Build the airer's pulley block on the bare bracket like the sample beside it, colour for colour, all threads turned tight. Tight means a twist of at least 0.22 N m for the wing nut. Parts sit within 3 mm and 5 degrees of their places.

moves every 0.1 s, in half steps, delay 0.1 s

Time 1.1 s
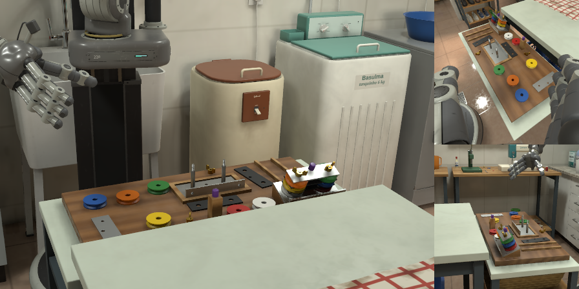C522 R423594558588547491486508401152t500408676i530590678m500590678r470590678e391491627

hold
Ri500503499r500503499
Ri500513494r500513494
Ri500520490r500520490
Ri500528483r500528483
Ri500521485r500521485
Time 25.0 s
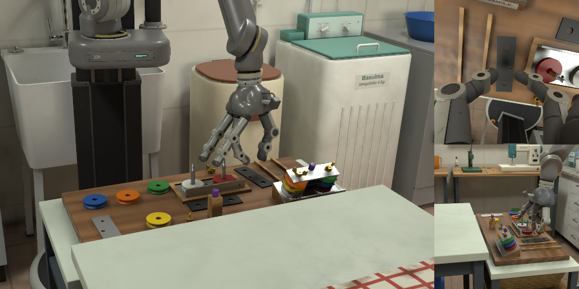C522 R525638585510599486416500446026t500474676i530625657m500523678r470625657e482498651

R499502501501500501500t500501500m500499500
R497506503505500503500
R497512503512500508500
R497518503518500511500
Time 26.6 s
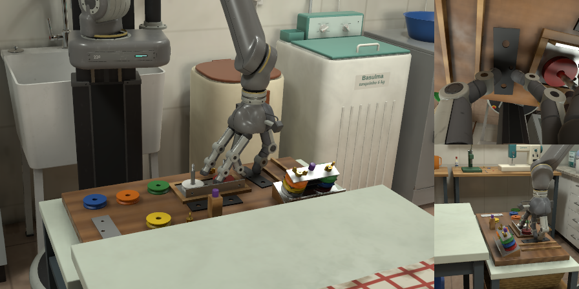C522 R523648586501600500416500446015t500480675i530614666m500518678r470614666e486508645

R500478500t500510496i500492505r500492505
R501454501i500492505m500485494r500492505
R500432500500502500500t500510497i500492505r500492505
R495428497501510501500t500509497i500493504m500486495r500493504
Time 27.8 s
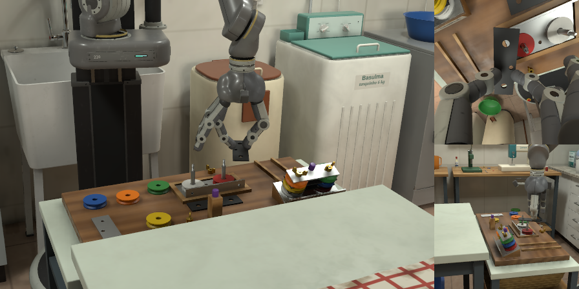C522 R514628580500600500400500507014t500480676i530597676m500518678r470595676e482498652

R469500480500564500500
R469500480499564499500
R469500480500562500500e506508498
R469500480500560500500e507510496
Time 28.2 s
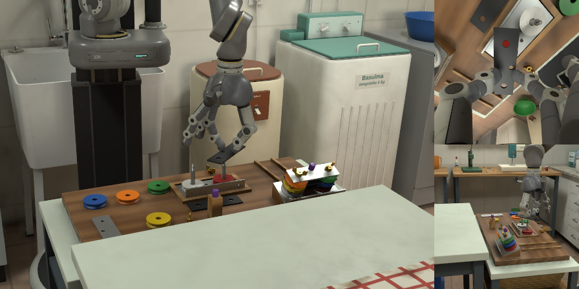C522 R507628575501600500416501554014t500480676i530595676m500518678r470595676e484500652

R469500480499558501500e510510499
R473500484499552501500
R478500487500542500500
R485500489500532500500
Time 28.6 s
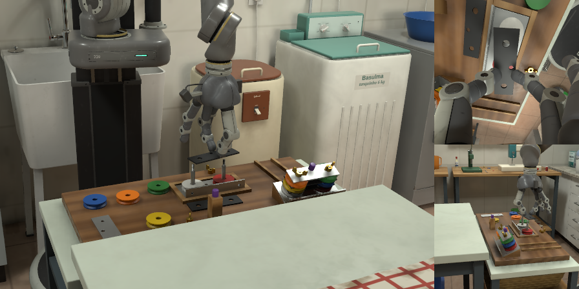C522 R501628571500600500446501584014t500480676i530595676m500518678r470595676e486502652

R488500492500522500500
R495500497500512500500
hold
hold
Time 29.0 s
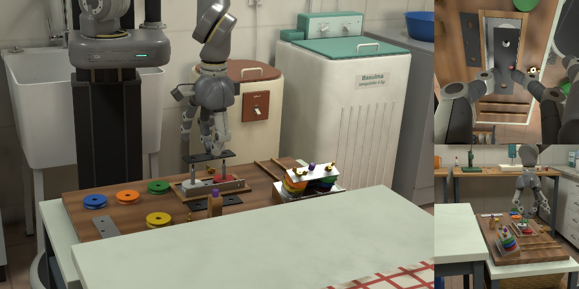C522 R499628570500600500459501591014t500480676i530595676m500518678r470595676e487504652

hold
R499502501
R499506501501500499500
R500514500
R499520499
R500530500
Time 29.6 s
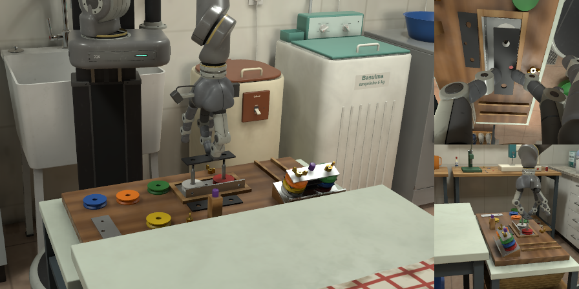C522 R499629570501600500458500591014t500480676i530595676m500518678r470595676e487505651

R500538500
R500544500
R500546500
R499536501t500508497i500507497m500487495r500507496
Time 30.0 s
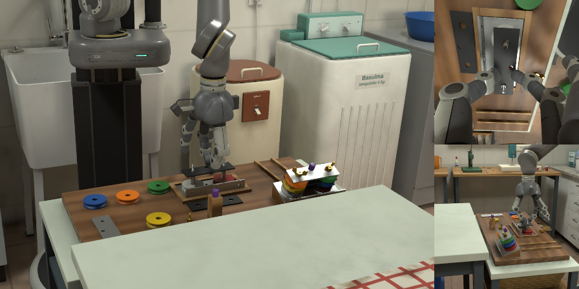C522 R499637570501600500458500591014t500480676i530595676m500518678r470595676e489509648

R500522500t500501499i500520489m500498498r500517491
R500510500t500496500i500523486m500505500r500523487
Rt500495500i500521485m500506500r500520487
Rt500495501m500506501r500514489
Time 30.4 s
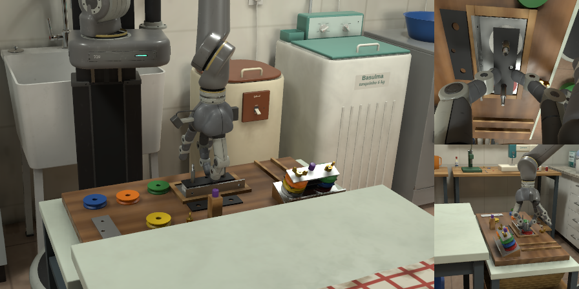C522 R499643570501600500458500591015t500479675i530612667m500518677r470611668e490512646

Rt500496501
R500496500t500498500m500501500
R500480500t500499500r500504497
R496462498500498500500t500496500m500504500
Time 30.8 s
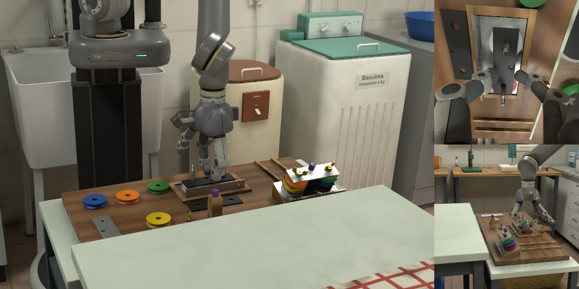C522 R499643570501600500458500591025t500475676i530624657m500523678r470622660e490512646

R481450493498492504500t500488500m500512500r500502498
R461450486495486510500t500482500m500518500
R432472475492476515500m500514500
R407496465488466519500t500491500
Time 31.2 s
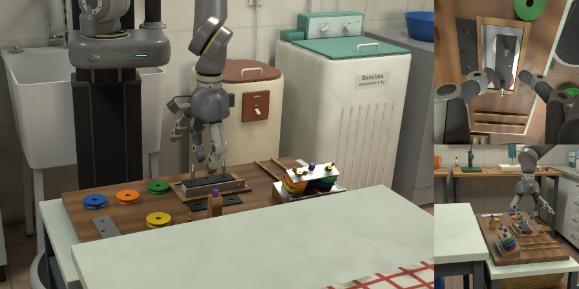C522 R494633568498600498453501588045t500465676i530624657m500534678r470625657e488506649

R392506459485460522500
R391506458482458522500
R390506461480460520500
R389508462479460519500
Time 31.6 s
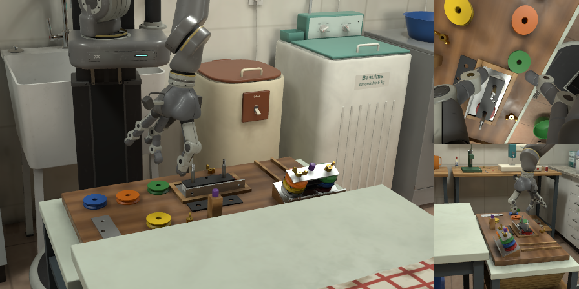C522 R472633559485598484429501571061t500457676i530624657m500541678r470625657e484504647

R388508461478460517500
R390508461475462514500
R407506467478468511500
R426504474483474507500
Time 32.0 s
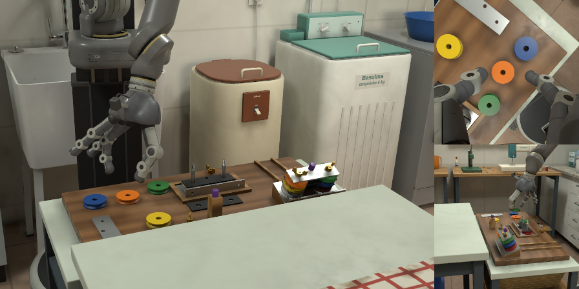C522 R447635550482591464411500546061t500457676i530624657m500541678r470625657e473498639

R445508480486480505500
R464518486490486504500
R482520495
R493512498
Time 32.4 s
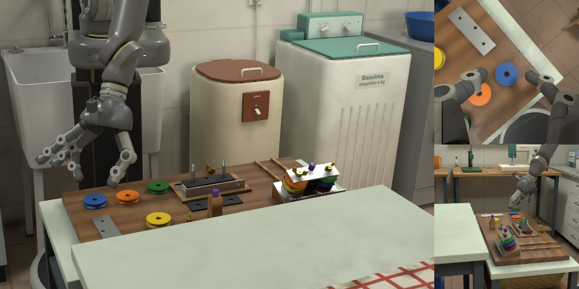C522 R435637545484586452405500531061t500457676i530624657m500541678r470625657e457494630

hold
R500498500
hold
hold
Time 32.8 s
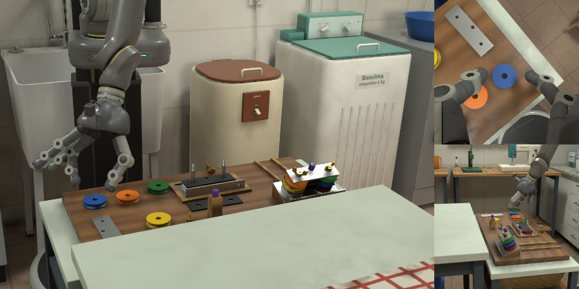C522 R434639545484586451405500530061t500457676i530624657m500541678r470625657e455495628

hold
R500506500
R501520501500498500500
R501532501
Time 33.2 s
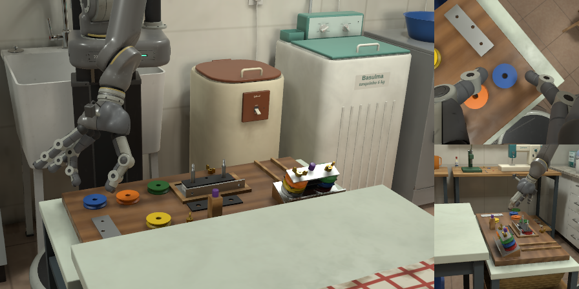C522 R434640545485586451405500530061t500457676i530624657m500541678r470625657e456495628

R500538500
R500534500t500508500m500493500
R500526500t500502500m500498500
R501516501t500506499i500497502m500491499r500497503
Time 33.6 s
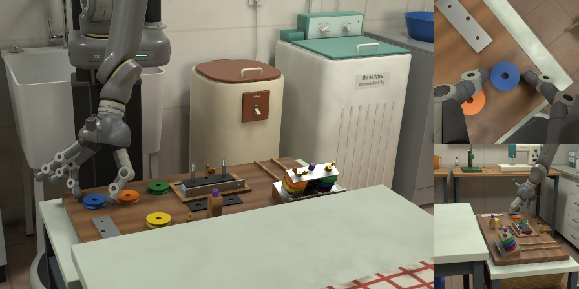C522 R434647545485586451405500530056t500459676i530624657m500539678r470625657e455499623

Rt500506500i500501500m500495500r500500499
Rt500505500m500495500
Rt500501500m500499500r500501499
Rt500506499i500497502m500491498r500501499
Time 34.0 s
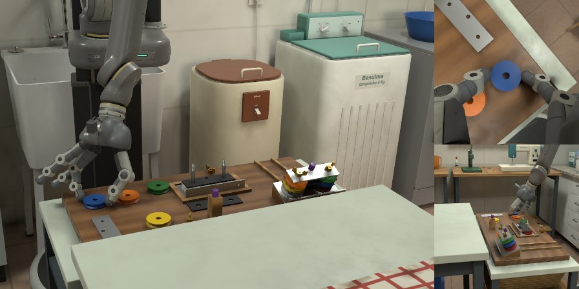C522 R434648545485586451405501530049t500462676i530624657m500534678r470621660e454500622

Rt500511497i500493506m500482495r500498501
Rt500515496i500492506m500478494r500494505
R499498501t500515496i500492506m500481494r500493505
R499484501t500516496i500492506m500479494r500495504
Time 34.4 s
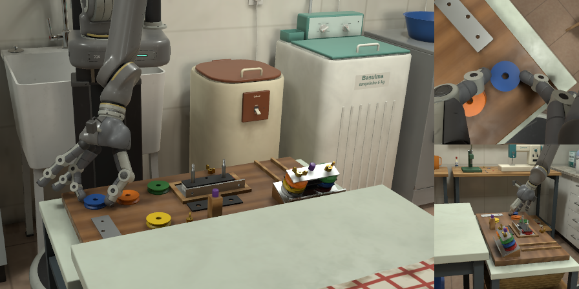C522 R434648545485586451405501530046t500463676i530617663m500531677r470615665e454500622

R508466503500498500500i500492505r500495503
R526452512500494500500i500492505r500494504
R552454523500486500500i500492505
R582464532499478501500i500492504r500494503
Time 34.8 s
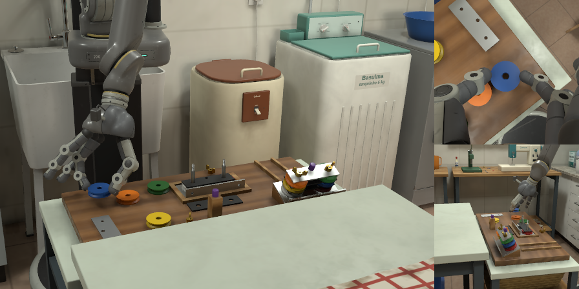C522 R438640547487586450403501526045t500463676i530608669m500531677r470608670e455496627

R594472537499476501500i500492504
R600474540501474501500i500493504r500496502
R601474539503474500500r500494503
R601474539500474500500i500495503r500494503
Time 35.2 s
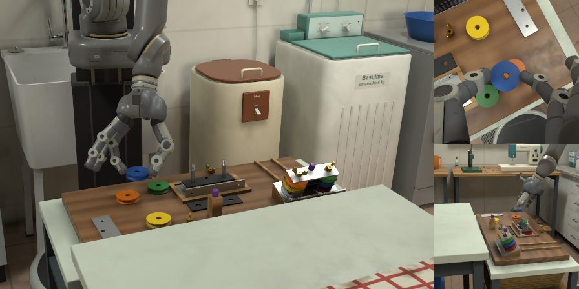C522 R460634555496586449400500507045t500463676i530599674m500531677r470602673e460489638

R600474540500474500500
R601474542500474500500r500496501
R601474539500474500500
R601474539501474499500
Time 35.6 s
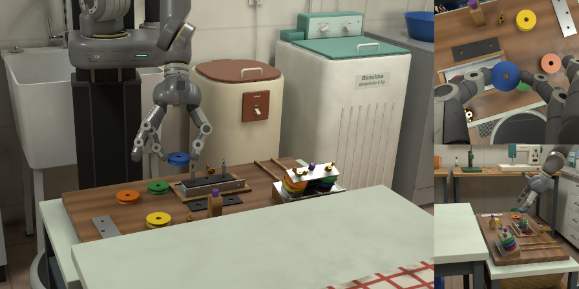C522 R482628564506586449401500487045t500463676i530595676m500531677r470595676e466486650

R597480537501474499500
R587490535500476500500
R566502527499482499500
R533520513
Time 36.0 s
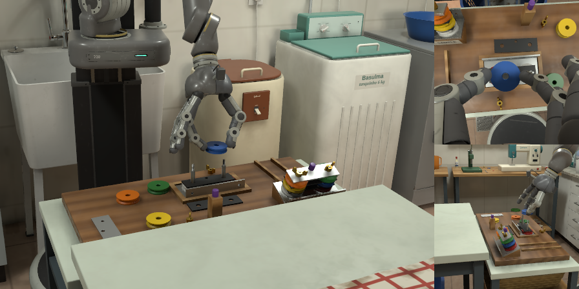C522 R503625572516586451405499469045t500463676i530595676m500531677r470595676e470485659

R510526502501496499500
R500516500
hold
R499498501
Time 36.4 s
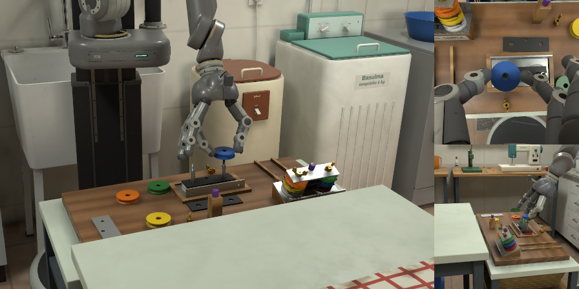C522 R505629573517586452406500466045t500463676i530595676m500531677r470595676e471486656

hold
hold
R500502497
R500510497501498501500
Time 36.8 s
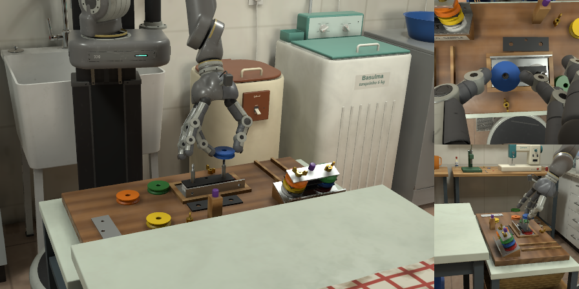C522 R505629573518586452406500466045t500463676i530595676m500531677r470595676e470486656

R501520499
R500534500
R499548501e519530473
R500550500t500509498m500488497e520532471
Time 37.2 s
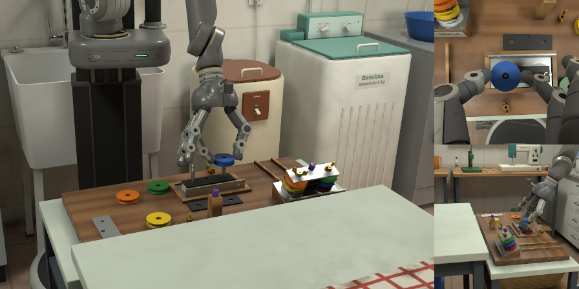C522 R505634573517586453406500466045t500463676i530595676m500531677r470595676e472489652

R500540500t500501500m500499500e513524475
R499524501t500499500m500501500e505514482
Rt500497500m500502500e502506493
R500502500t500497500m500502500
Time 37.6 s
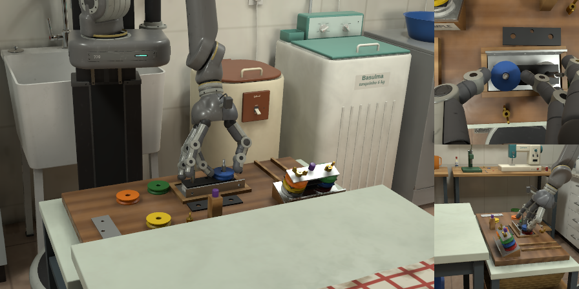C522 R505642573517586453406500465049t500461676i530595676m500534678r470595676e475494647

hold
Rt500499500i500511494m500503500r500511495
R500490500i500517491r500516491
R500470500i500517490r500520488
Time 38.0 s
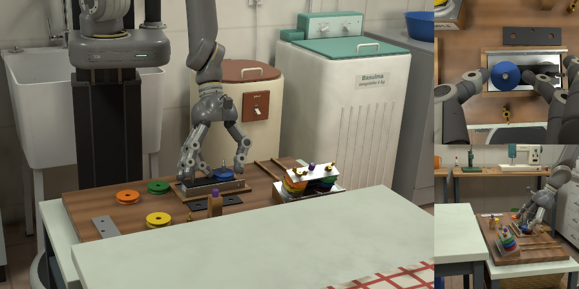C522 R505642573517586453406500465053t500460676i530600674m500536678r470601673e475495647

R497450497500502500500t500497500i500516489m500505500r500518488
R489434488500504500500i500514490r500514490
R475444466500510500500t500497500i500510492
R453480435501518501500i500506495r500504496
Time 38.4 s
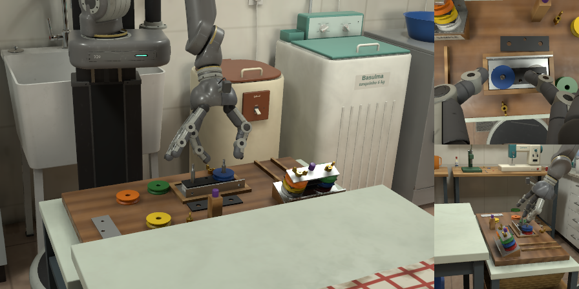C522 R504630571517586452405500468060t500458676i530621660m500540678r470621660e472489653

R437510411503524500500
R432522402503526500500
R428524401503526500500r500501499
R429524402503526500500
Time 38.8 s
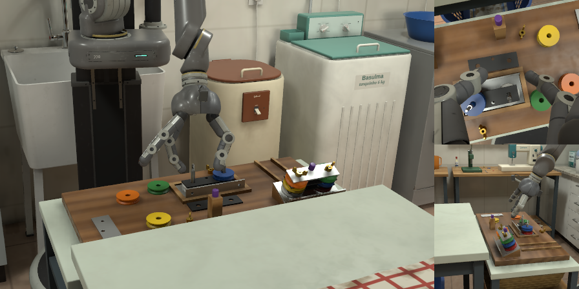C522 R490632551507587452401500486061t500457676i530624657m500541678r470624657e471492645

R432522405501526501500
R436520410500524500500
R446518424500520500500
R461514447500514500500
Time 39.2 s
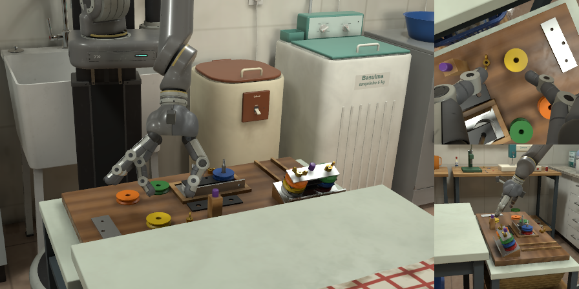C522 R475637531498588453400500505061t500457676i530624657m500541678r470624657e471503632

R478506469500508500500
R492500488
R497500500
hold
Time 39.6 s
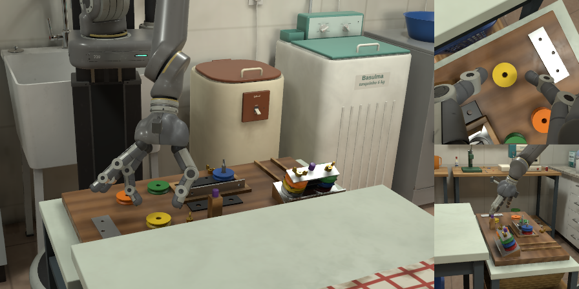C522 R471639525496589454400500510061t500457676i530624657m500541678r470624657e471508627

hold
Rt500501500m500498500
Rt500506499i500497503m500491499r500498502
Rt500502500i500501500m500497500r500500501
Rt500508499i500496503m500490498r500497503
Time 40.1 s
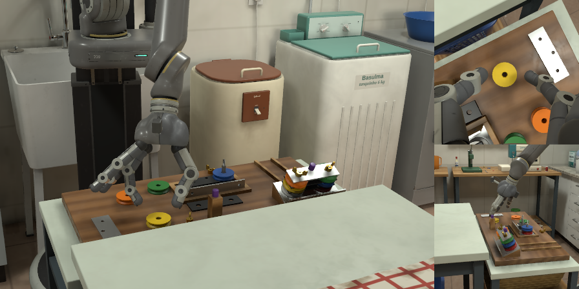C522 R471639525496588453400500510058t500458676i530624657m500539678r470624657e471508627

R500506500t500499501i500501499m500503501r500501499
R501518499i500503497r500501499
R503530500i500503497
R501538501i500505496
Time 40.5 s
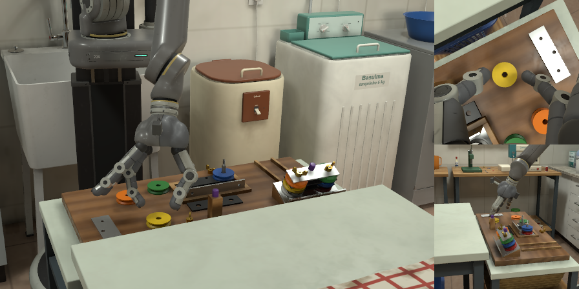C522 R471641525496588453400500510053t500460676i530621660m500537678r470624658e472509626

R500536500t500505500i500503497m500495500
R500526500i500504496
R500514500t500506500m500495500
R500506500t500506500m500495500
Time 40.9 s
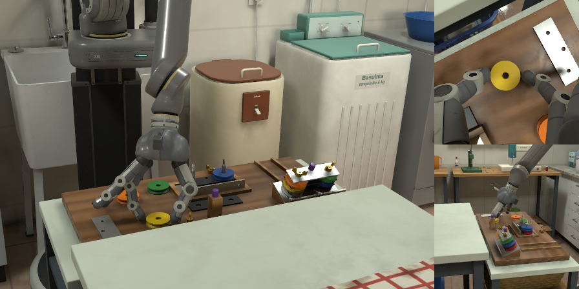C522 R471648525495588453400500510050t500462676i530621660m500535678r470625657e472513623

Rt500505499i500503497m500492498r500498501
Rt500510497i500500499m500484495r500493506
Rt500515496i500496503m500477493r500493506
Ri500494504r500492506
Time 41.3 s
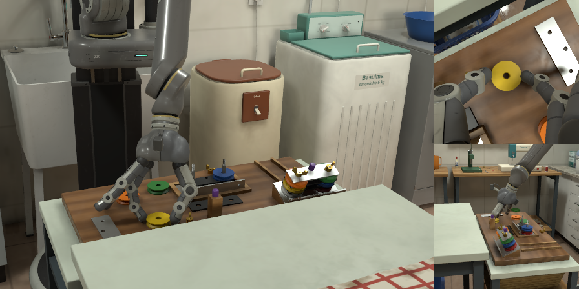C522 R472648525496588453400501510046t500464676i530618662m500533678r470622659e472513623

Rt500515496i500495503r500492506
R497498503i500498502r500492506
R497482503i500501500r500492505
R505468514500496500500i500502499r500492505
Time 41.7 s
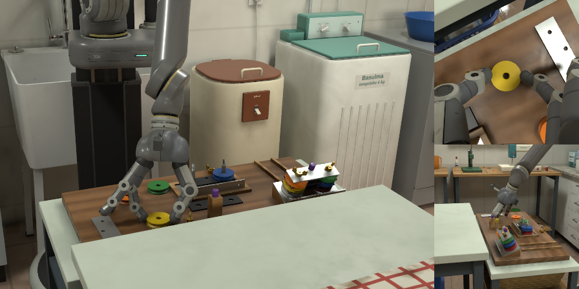C522 R471648525496588453400501510045t500464676i530607671m500532677r470613666e472513623

R517460544500488500500r500492505
R527458570500480500500t500515496i500499500r500492505
R535456584500476500500r500492504
R537456593501474501500i500498501r500494503
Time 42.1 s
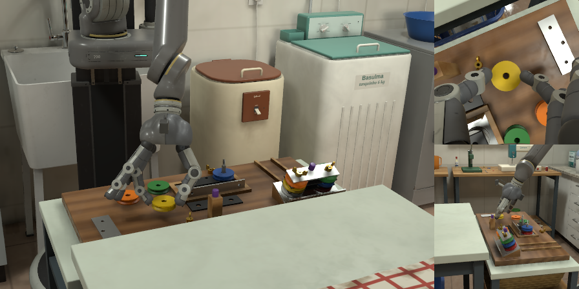C522 R475640534500588453400501501045t500464676i530608670m500532677r470603673e468503629

R538456597501472501500i500495503r500496502
R537458593500472500500i500494504r500496502
R533460583501474499500
R527474567503480500500
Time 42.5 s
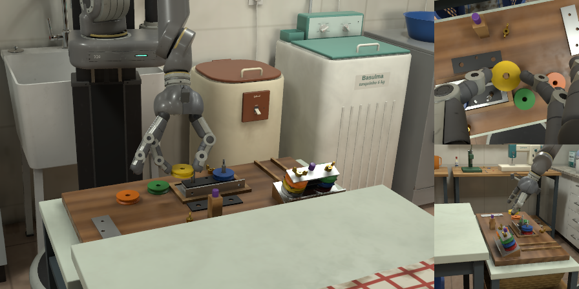C522 R483630555510588453402500480045t500464676i530604673m500532677r470596676e462488641

R517498541501488501500i500501499r500499500
R509510519
R502508506501498499500
Ri500498501
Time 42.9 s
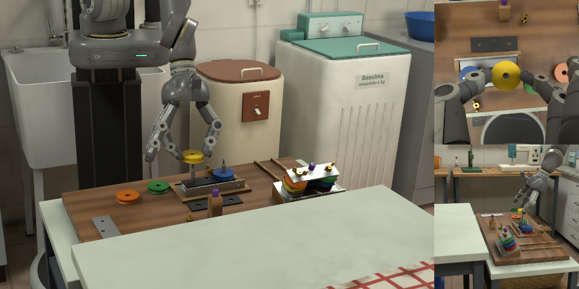C522 R487628565514588455405499470045t500464676i530602673m500532677r470594677e459484646

hold
R500500500
R500502500501500501500
R501502499
